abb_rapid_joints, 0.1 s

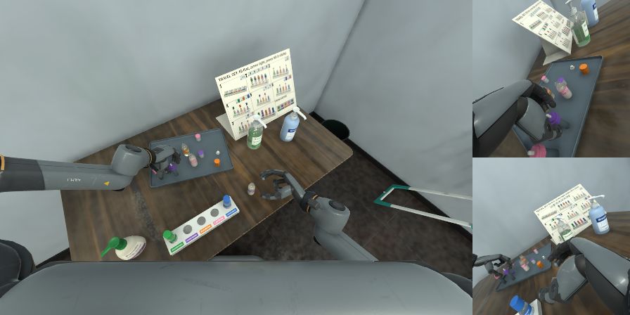R joints -24 44 -31 109 -40 15 133, 388 -98 138, 8 91 -40, 100 -9 0, 55, tips 16 11 123, 27 82 125, 6 82 124, -13 40 67. L joints 60 78 -112 107 -8 -19 102, 499 257 84, -1 0 -100, -94 35 1, 36, tips 17 -21 123, 26 -73 125, 6 -73 124, -13 -40 66. Torso joints 736. Base. Head 0 57. Camera 120 0 727, 55 0 -84, 0 -100 0
T_ROB_R: MoveAbsJ [-24.3,43.7,-31.2,108.6,-40.3,14.5,133.4], vmax, fine, tool0;
T_ROB_R: g_MoveTo 54.5;
T_ROB_R: Set_thumb [16.2,11.0,123.2];
T_ROB_R: Set_index [26.8,82.2,124.8];
T_ROB_R: Set_middle [5.6,81.8,124.4];
T_ROB_R: Set_ring [-13.1,40.3,66.5];
T_ROB_L: MoveAbsJ [60.3,78.2,-112.1,107.4,-7.7,-18.9,102.1], vmax, fine, tool0;
T_ROB_L: g_MoveTo 35.5;
T_ROB_L: Set_thumb [16.5,-20.8,123.5];
T_ROB_L: Set_index [25.9,-72.6,124.8];
T_ROB_L: Set_middle [5.6,-73.1,124.4];
T_ROB_L: Set_ring [-13.1,-40.2,66.4];
Set_torso [735.8];
Set_base [0.0,0.0,0.0];
Set_head [-0.1,57.0];

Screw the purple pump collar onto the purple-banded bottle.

T_ROB_R: MoveAbsJ [-24.3,43.7,-31.2,108.6,-40.2,14.6,133.4], vmax, fine, tool0;
T_ROB_R: g_MoveTo 54.9;
T_ROB_R: Set_thumb [16.0,10.7,123.2];
T_ROB_R: Set_index [26.6,82.5,124.8];
T_ROB_R: Set_middle [5.6,81.7,124.2];
T_ROB_R: Set_ring [-13.2,40.3,66.3];
T_ROB_L: MoveAbsJ [58.6,77.4,-110.8,106.1,-8.9,-18.8,102.8], vmax, fine, tool0;
T_ROB_L: Set_thumb [16.7,-21.2,123.5];
T_ROB_L: Set_index [26.2,-71.9,124.9];
T_ROB_L: Set_middle [5.6,-72.7,124.3];
T_ROB_L: Set_ring [-13.4,-40.8,65.6];
Set_base [-0.1,0.0,0.0];
